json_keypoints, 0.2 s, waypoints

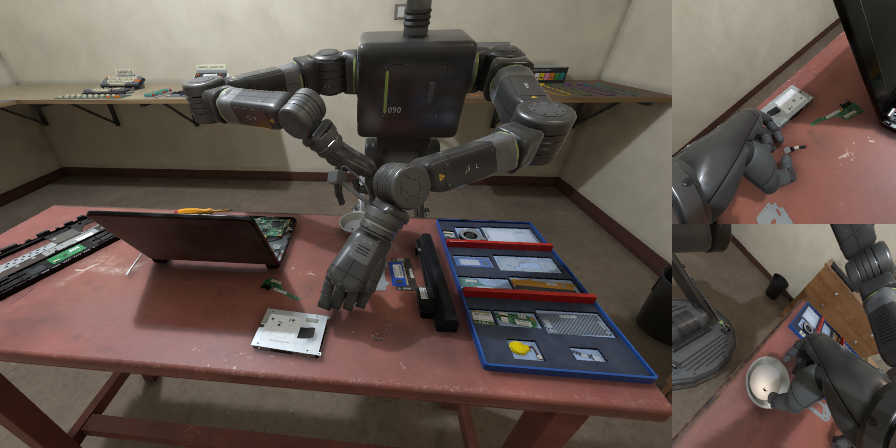R 367 -131 77, 0 2 -100, -17 99 2, 35, tips 15 12 125, 15 81 125, 6 43 74, -10 40 66, -22 39 60. L 608 -156 9, -11 -24 -96, -92 38 1, 10, tips 17 -29 107, 18 -65 108, 7 -43 74, -10 -40 66, -21 -39 60. Base. Camera 976 -108 399, -84 -10 -54, -11 99 -2
{"right": {"points": [366.8, -133.1, 197.2, 371.8, -158.2, 76.8, 362.3, -103.8, 77.7], "thumb": [14.6, 12.0, 124.6], "index": [14.7, 81.1, 125.4], "middle": [6.3, 43.3, 73.9], "ring": [-10.1, 40.1, 65.8], "little": [-21.7, 38.9, 59.5]}, "left": {"points": [621.8, -127.3, 124.5, 594.3, -150.0, 8.9, 622.2, -161.5, 8.5], "thumb": [17.2, -28.9, 106.8], "index": [17.8, -64.8, 107.8], "middle": [6.5, -43.3, 74.0], "ring": [-9.8, -40.1, 66.2], "little": [-21.5, -39.1, 59.9]}, "base": [0.0, 0.0, 0.000]}

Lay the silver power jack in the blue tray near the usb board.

{"right": {"points": [366.6, -133.3, 197.3, 371.8, -158.3, 76.8, 362.3, -104.0, 77.8], "thumb": [14.6, 11.5, 124.6], "index": [14.8, 81.2, 125.5], "middle": [6.3, 43.9, 73.4], "ring": [-10.2, 40.2, 65.7], "little": [-21.4, 38.9, 59.5]}, "left": {"points": [620.3, -130.0, 116.3, 593.5, -151.8, 0.4, 621.0, -163.2, 0.1], "thumb": [17.3, -28.8, 106.8], "index": [17.8, -64.3, 108.0], "middle": [6.5, -43.3, 73.5], "ring": [-9.9, -40.1, 65.5], "little": [-21.7, -39.0, 59.3]}}
